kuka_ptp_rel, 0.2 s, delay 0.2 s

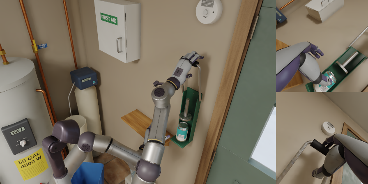R joints -24 20 53 -119 31 85, 613 -260 1589, 93 -29 -21, 20 -6 98, 83, tips 17 1 137, 27 101 138, 5 102 138, -16 102 134. L joints -58 45 94 53 -76 30, 535 -173 1189, 79 -61 10, -58 -79 -23, 84, tips 17 -1 137, 27 -101 138, 6 -102 138, -16 -102 134. Camera -270 -483 1988, 72 44 -53, 52 -86 0

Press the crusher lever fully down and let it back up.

R: PTP_REL {A1 -2.65, A2 -5.57, A3 10.62, A4 -0.96, A5 5.15, A6 1.57}
R: GRIP(83.4)
L: PTP_REL {A1 3.85, A2 -3.67, A3 6.25, A4 -12.49, A5 -0.29, A6 4.72}
L: GRIP(84.4)
